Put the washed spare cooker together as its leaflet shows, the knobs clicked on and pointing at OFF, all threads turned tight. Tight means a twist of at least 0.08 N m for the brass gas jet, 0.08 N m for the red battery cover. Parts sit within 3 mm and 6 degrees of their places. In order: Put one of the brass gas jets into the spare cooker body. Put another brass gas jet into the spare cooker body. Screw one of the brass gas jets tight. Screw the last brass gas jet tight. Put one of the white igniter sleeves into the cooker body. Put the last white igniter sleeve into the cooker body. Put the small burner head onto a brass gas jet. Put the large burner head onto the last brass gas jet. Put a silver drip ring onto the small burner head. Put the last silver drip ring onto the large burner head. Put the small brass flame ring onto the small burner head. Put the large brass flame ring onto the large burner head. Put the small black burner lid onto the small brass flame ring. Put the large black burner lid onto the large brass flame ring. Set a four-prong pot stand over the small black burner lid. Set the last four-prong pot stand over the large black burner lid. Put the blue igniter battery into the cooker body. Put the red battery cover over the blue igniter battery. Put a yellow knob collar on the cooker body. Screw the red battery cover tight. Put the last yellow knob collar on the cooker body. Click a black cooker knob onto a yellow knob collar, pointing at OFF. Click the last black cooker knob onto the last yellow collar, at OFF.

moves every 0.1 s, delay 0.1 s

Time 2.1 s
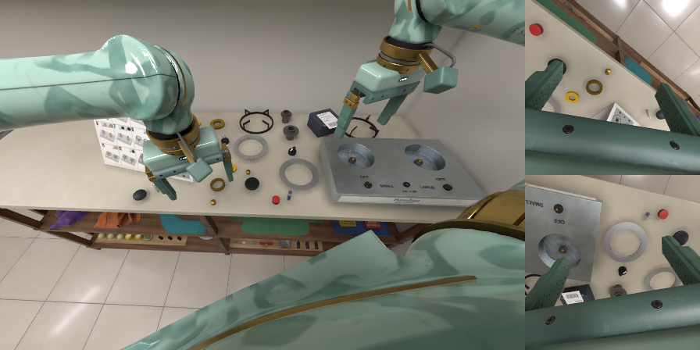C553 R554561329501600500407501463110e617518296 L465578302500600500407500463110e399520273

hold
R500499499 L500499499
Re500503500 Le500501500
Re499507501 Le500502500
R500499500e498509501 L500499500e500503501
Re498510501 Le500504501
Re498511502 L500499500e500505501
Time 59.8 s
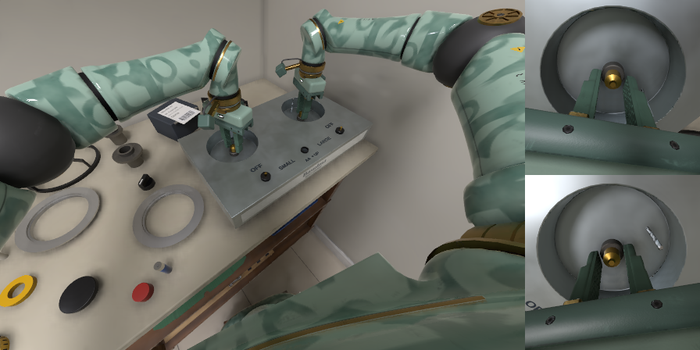C553 R533587380500600500471500596028e578523324 L477586340500600500414500551028e433529283

hold
R500499499500500500481 L500500500500500500481
hold
hold
hold
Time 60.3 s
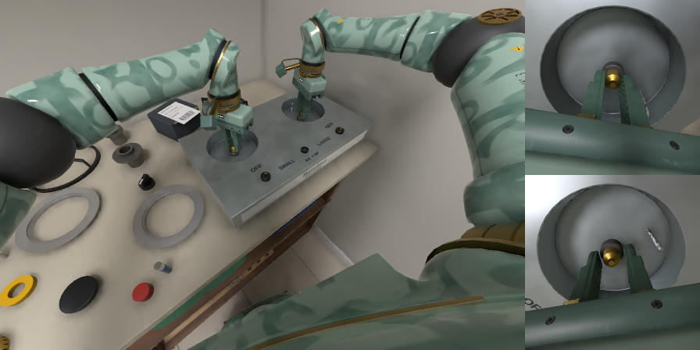C553 R532587380500600500469500595028e577523324 L477586340500600500413501549018e433529283

hold
hold
R500499500501506500500 L500499499500510500500
R500499500501520500500 L500499499500529500500
R500499500500530500500 L500500499500543500500
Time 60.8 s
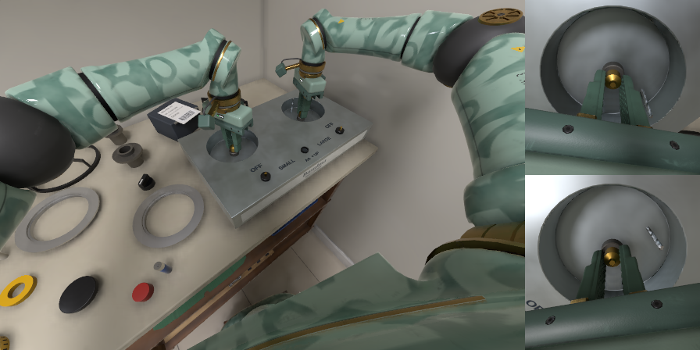C553 R532587380500600500472500596018e578523324 L477586340500600500416500554018e433529283

R500499500500533500500 L500500499500549500500
R500499500500534500500 L500500500500550500500
R500499501500534499500 L500500500500550500500
R500499501500534499500 L499500500500549500500
R500499501500534500500 L499500500500549499500
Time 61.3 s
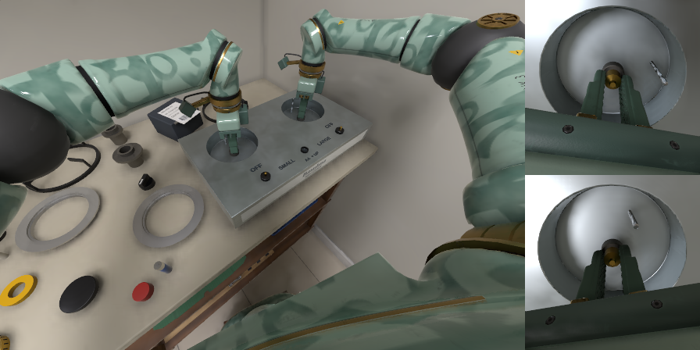C553 R532587380500600500531500595018e578524325 L477586340500600500487500599018e433527283

R500499501500534500500 L499500501500550499500
R500499501500533500500 L499500501500550500500
R500499501500533500500e499497500 L499500501500549500500
R500499501500534499500 L499500502500549500500
R500499501500534499500 L499500502500550500500
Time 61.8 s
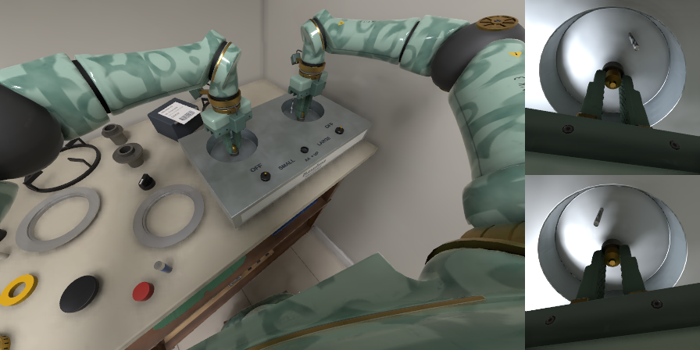C553 R532587380500600500584500554018e578525325 L477587339500600499576500564018e433525283

R500499501500534500500 L500500502501550500500
R500499501500534500500 L500500503501550500500
R500499501500533500500 L500500503501550499500
R500499501500533500500 L501500503501550499500
R500499501500534499500 L501500503501549499500
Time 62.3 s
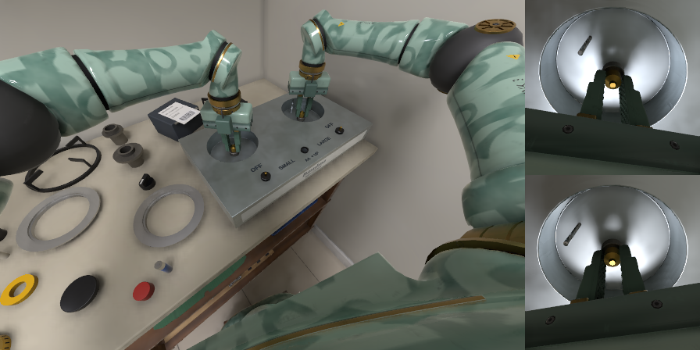C553 R532587380500600500600500494018e578526325 L477587339500600499597500478018e434523283

R500499501500534499500 L501500503501549499500
R500499501500533500500 L501500502500550499500
R500499501500534500500 L502500502500550499500
R500499501500534500500 L502500502500550499500
R500499501500535500500 L502500502500549499500
